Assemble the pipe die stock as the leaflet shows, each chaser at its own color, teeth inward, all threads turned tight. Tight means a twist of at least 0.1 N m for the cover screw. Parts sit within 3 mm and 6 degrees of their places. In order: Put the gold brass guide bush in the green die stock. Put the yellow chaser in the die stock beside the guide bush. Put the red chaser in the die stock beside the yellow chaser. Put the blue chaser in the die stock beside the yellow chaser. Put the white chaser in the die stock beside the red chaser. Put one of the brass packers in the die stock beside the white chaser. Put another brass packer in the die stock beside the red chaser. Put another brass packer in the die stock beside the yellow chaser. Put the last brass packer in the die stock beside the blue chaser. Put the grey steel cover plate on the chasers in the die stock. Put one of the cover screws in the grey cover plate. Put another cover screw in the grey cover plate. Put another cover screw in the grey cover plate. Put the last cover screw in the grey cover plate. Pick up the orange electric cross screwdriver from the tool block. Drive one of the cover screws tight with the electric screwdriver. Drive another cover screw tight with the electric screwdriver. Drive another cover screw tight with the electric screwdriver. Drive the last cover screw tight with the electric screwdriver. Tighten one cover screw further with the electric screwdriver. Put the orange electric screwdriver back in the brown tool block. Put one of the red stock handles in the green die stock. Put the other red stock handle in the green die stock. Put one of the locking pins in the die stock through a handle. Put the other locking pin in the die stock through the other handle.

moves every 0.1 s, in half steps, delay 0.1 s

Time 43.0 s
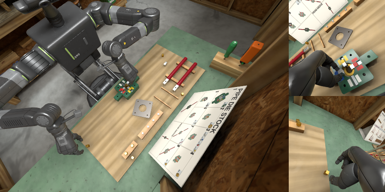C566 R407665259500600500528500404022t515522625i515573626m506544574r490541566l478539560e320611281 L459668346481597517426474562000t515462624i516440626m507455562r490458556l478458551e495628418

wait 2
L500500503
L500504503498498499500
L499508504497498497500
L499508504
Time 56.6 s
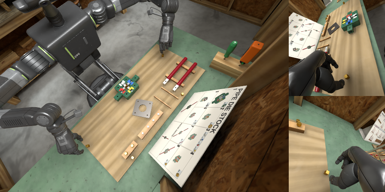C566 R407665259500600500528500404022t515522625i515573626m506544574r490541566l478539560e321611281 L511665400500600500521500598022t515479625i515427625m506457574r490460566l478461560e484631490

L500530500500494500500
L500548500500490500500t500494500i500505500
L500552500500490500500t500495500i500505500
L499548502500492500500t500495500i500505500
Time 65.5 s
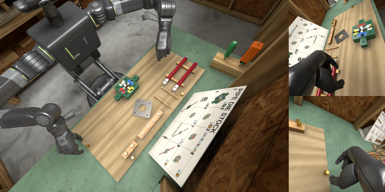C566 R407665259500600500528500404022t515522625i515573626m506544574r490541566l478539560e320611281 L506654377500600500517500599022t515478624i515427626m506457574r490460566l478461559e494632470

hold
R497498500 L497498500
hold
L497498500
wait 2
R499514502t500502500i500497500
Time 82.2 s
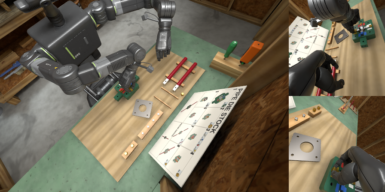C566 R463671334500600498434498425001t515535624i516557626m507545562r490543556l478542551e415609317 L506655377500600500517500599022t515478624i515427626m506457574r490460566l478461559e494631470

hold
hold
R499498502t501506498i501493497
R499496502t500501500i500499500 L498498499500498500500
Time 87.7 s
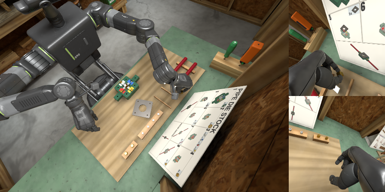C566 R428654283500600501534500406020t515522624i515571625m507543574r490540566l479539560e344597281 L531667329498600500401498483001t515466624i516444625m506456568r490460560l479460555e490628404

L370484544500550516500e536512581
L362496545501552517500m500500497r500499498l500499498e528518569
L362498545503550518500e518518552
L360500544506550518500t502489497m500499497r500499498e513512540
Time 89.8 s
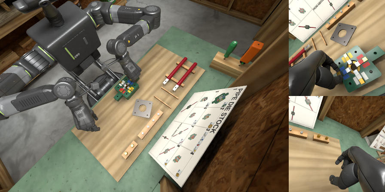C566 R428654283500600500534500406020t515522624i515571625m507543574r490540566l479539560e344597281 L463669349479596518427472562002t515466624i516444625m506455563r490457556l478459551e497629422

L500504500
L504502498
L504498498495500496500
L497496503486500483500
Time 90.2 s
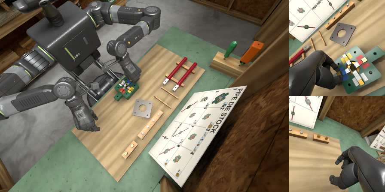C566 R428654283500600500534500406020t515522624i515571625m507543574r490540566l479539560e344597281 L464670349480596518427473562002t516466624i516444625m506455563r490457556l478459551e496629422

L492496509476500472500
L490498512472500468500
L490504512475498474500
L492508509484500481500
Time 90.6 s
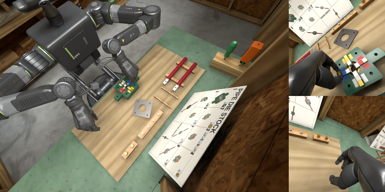C566 R428654283501600500534500406020t515522624i515571625m507543574r490540566l479539560e344597281 L463670350498600502424497564002t516466624i516444625m506455563r490457556l478459551e497630424

L495508506
hold
hold
hold
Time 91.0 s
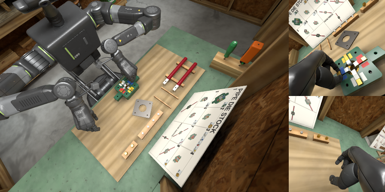C566 R428654283500600500534500406020t515522624i515571625m507543574r490540566l479539560e344597281 L462671350502600499424502565002t516466624i516444625m506455563r490457556l478459551e497630424

Ri500501500
Rt500494502i499508502
Rt500482502i499520502
Rt500472500i500527499
Rt500473497i501525496
hold
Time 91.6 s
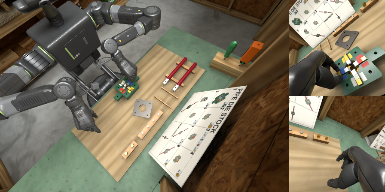C566 R428654283500600500534500406054t515500626i514595626m507543575r490540566l479539560e344597281 L462671350502600499424502565002t516466624i516444625m506455563r490457556l478459551e497630424

hold
hold
hold
hold
R499486502t501510501i500489502 Lt500494498i501506498
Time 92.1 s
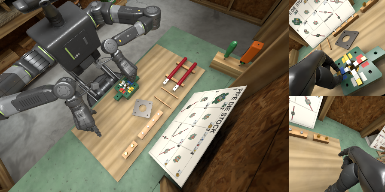C566 R428654283500600500534500406071t515488623i515606623m507543575r490540566l479539560e344597281 L462671350502600499424502565002t516466624i516444625m506455563r490457556l478459551e497630424

R499476502t501515501i500483500 L500496503t500499500i500501500
R499470502t500515498i500483496 L500492503t500501500i500499500
R500474503t500512492i500487489 L500488503t500502500i500499500
R500484503t501513483i501488484 L500478503500502500500t500502500i500498500
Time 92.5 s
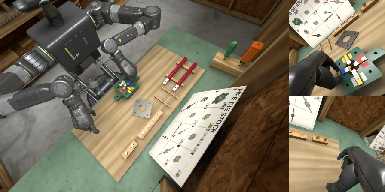C566 R428650283501600500534500406043t515506621i515585620m507543575r490540566l479539560e343596282 L462670350502600499424502565004t515467624i516442626m506455563r490457556l478459551e497630424

R500492503i501490488 L505466507500506500500t500502500i499497500e504476514
Rt499505491i500497493 L526454522500520500500t500507500i499491500m500500502r500501502l500501502
Rt499504497i500498499 L547448540500534500500t500510500i499488500m500501506r500502506l501502505
Rt499501500i500498499 L570450560500544503500t500508500m500501504r500502504l500501504
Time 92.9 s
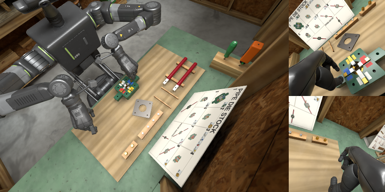C566 R428650283500600501534500406029t516516607i516576608m507543575r490540566l479539560e343596282 L466663353502600500432501573014t515474624i515434626m506455565r490458558l478460553e499626433

Rt500503500i501495499m500500498r500500499l500501498 L579454567500548503500m500501507r500503504
Rt501502499i500499500m499500500r500500501l500501500 L576464565500546503500m500499504r500502504l500500502
Ri500501500 L564472554500540500500m500499504
Rm500500501r500500501l500500501 L549480542500530500500m500500502
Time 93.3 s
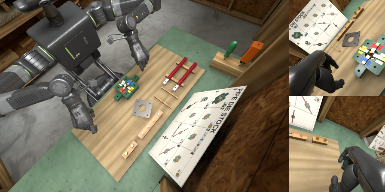C566 R428649283500600500534500406025t516519607i516574607m506543574r490540566l479540559e343596282 L481656365500600500456500590021t515478624i515428626m506455571r490461564l478460557e497626459

Ri500501500 L535486530500522500500m500500502r500500502l500500502
L518492516
Lm500500502r500499501
Lr500499501l501500501
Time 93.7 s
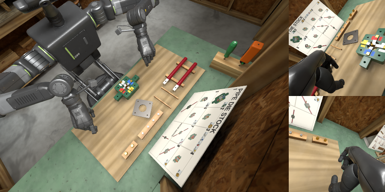C566 R428649283500600500534500406025t517519606i516575607m506544574r490540566l479540560e343596282 L486654369500600500465500594021t515478624i515428626m506456573r490460565l478460558e496627466

Lm500501501
hold
Ll500501501
hold
R496498499
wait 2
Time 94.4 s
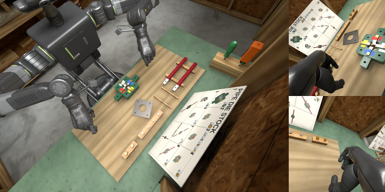C566 R428649283500600500534500406025t517519606i516575607m506544574r490540566l479540560e343596282 L486654369500600500465500594021t515478624i515428626m506457574r490460566l478461560e496627466

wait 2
R500498503
R502502507503500500500
R504506514508500499500e506494502
R506510521514500499500e504496501
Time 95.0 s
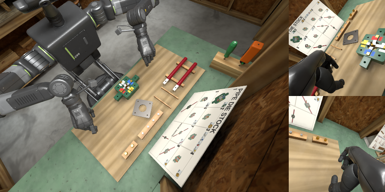C566 R428650284501600503534502406025t517519606i516575607m506544574r490540566l479540560e343596282 L485654369500600500465500594021t515478624i515428626m506457574r490460566l478461560e496627466

R508514528517500499500e506498500
R510518535523500498500e511504499 L497498500
R513520543528502498500e514502499 Le500494500
R515522550534502497500e517506499
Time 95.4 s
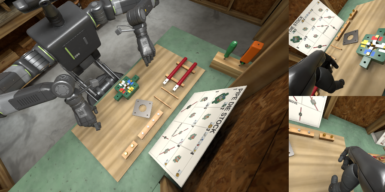C566 R430654291501599517534515407025t517519606i516575607m506544574r490540566l479540560e345596282 L485655369500600500465500594021t515478624i515428626m506457574r490460566l478461560e496627466

R518520560537504497500e515504497
R520520567542504497500e520506498
R524516573545508496500e523506498
R528514579551510496500e524512497
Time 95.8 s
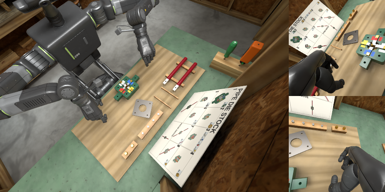C566 R435658304504590542532539414025t517519606i516575607m506544574r490540566l479540560e349596282 L485654369500600500465500594021t515478624i515428626m506457574r490460566l478461560e496626466

R530506586555512497500e524510497
R533498588559516495500e523508498
R538488591564520496500e525510498 L499496502500502500500
R543482589565524498500e527516496
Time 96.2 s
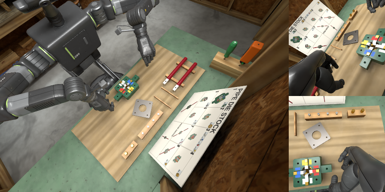C566 R441657322512568572525568431025t517519606i516575607m506544574r490540566l479540560e354598281 L485654369500600500465500594021t515478624i515428626m506457574r490460566l478461560e496626466

R550472587569528499500e531518498
R555462581571532500500e528516498
R562454572575536501500e533518499
R567446560577540505500e534520500
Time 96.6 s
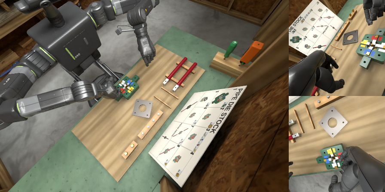C566 R453650338529530591514593466025t517519606i516575607m506544574r490540566l479540560e360601281 L486654369500600500466500594021t515478624i515428626m506457574r490460566l478461560e496626466

R575444545579546509500e534522497
R580446529579550512500e533526499
R586446513579552515500e533530499
R590452496578554519500e536528501
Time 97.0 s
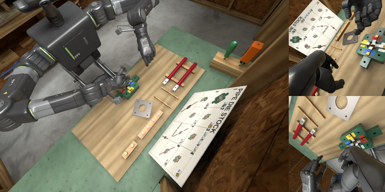C566 R469638345556487582503599514025t517519606i516575607m506544574r490540566l479540560e366605281 L486654369500600500466500594021t515478624i515428626m506457574r490460566l478461560e496626466

R589462479579558525500e537530503
R589478463579560528500e534532503
R587494450579562533500e536534504
R583514439578562538500e537536506
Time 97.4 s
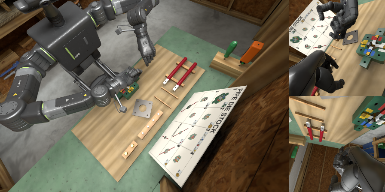C566 R488632337585468541500579561025t517519606i516575607m506544574r490540566l479540560e373610282 L486654369500600500466500594021t515478624i515428626m506457574r490460566l478461560e496626466

R574536434577562542500e535536506
R566552432576560546500
R563552433572560545500
R567524431563564540500
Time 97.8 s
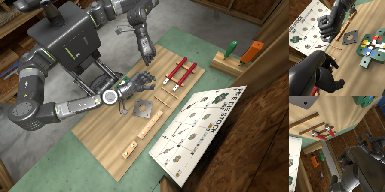C566 R503641323599488491513542590025t517519606i516575607m506544574r490540566l479540560e380616284 L486654369500600500466500594021t515478624i515428626m506457574r490460566l478461560e496626466

R571486435552566534500e550516524
R565456445547562532500e556510530
R548460465545552536500e555512531
R528472482547540540500e552508531
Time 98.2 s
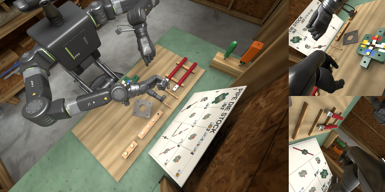C566 R515639311587520454542518589025t517519606i516575607m506544574r490540566l479540560e390618289 L486654369500600500466500594021t515478624i515428626m506457574r490460566l478461560e496626466

R509490492543532545500e547506532
R492508491537524550500e536506528
R476524482527520552500e533506526
R464532477524514552500e527506521
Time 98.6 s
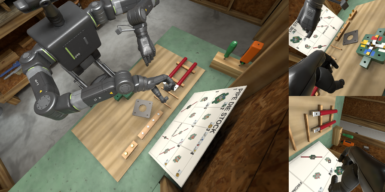C566 R515642308565557450553512584025t517519606i516575607m506544574r490540566l479540560e397620294 L486654369500600500466500594021t515478624i515428626m506457574r490460566l478461560e496626466

R457532482522510551500e523504519
R453528494524504549500e523504519
R448524506524498546500e523504519
R447518513525494545500e522504521
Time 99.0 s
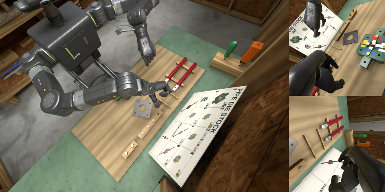C566 R505649307541582459551517584025t517519606i516575607m506544574r490540566l479540560e401620297 L486654369500600500466500594021t515478624i515428626m506457574r490460566l478461560e496626466

R446512517525490542500e519504521
R448506521524488536500
R448500521524486534500
R452498522524486528500
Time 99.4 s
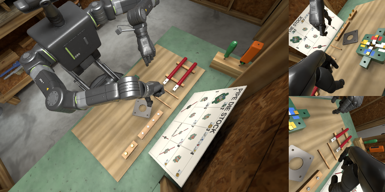C566 R495651311521595476540514590025t517519606i516575607m506544574r490540566l479540560e404621300 L486654369500600500466500594021t515478624i515428626m506457574r490460566l478461560e496626466

R453496521523486525500
R459494520520486523500
R463490516517486520500
R469490515515486516500
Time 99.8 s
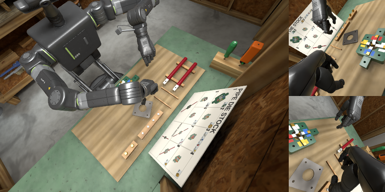C566 R487651316507599491530507595025t517519606i516575607m506544574r490540566l479540560e406621302 L486654369500600500466500594021t515478624i515428626m506457574r490460566l478461560e496626466

R471490512514488512500
R477492509511490509500
R482494506508494506500
R488494505506496505500
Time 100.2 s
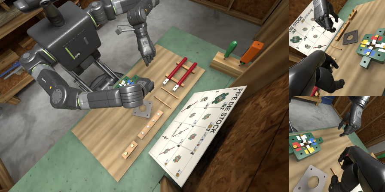C566 R482650318501600499523501597025t517519606i516575607m506544574r490540566l479540560e407621303 L486654369500600500466500594021t515478624i515428626m506457574r490460566l478461560e496626466

R492496503
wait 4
R496498499
hold
hold
R496498499
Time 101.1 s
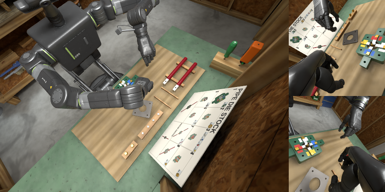C566 R481649318500600500522500598025t517519606i516575607m506544574r490540566l479540560e407621303 L486654369500600500466500594021t515478624i515428626m506457574r490460566l478461560e496626466

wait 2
R497516500
R497538500
R497562500
R497574500
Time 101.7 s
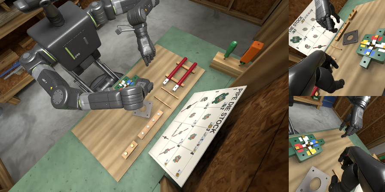C566 R481654318500600500522500598025t517519606i516575607m506544574r490540566l479540560e406625302 L486654369500600500466500594021t515478624i515428626m506457574r490460566l478461560e496626466

R496578502
R494572500
R496556499
R497542500
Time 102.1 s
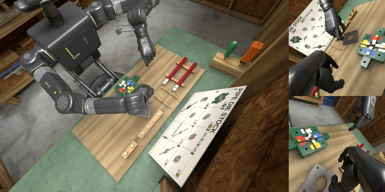C566 R481669318500600500522500598025t517519606i516575607m506544574r490540566l479540560e405634301 L486654369500600500466500594021t515478624i515428626m506457574r490460566l478461560e496626466

R497522500
hold
hold
hold
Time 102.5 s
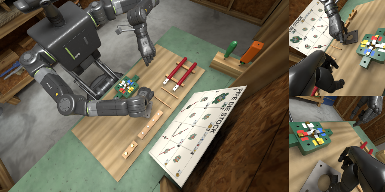C566 R481673318500600500522500598025t517519606i516575607m506544574r490540566l479540560e404636301 L486654369500600500466500594021t515478624i515428626m506457574r490460566l478461560e496626466

R497514500
R496530502
R496546502
R497548500500500497500
R497542500
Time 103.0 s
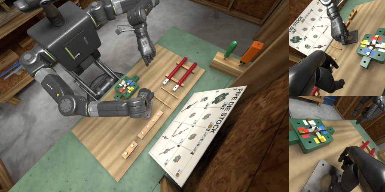C566 R481679318500600500522500598025t517519606i516575607m506544574r490540566l479540560e404640301 L486654369500600500466500594021t515478624i515428626m506457574r490460566l478461560e496626466

R497530500
hold
R497504500
hold
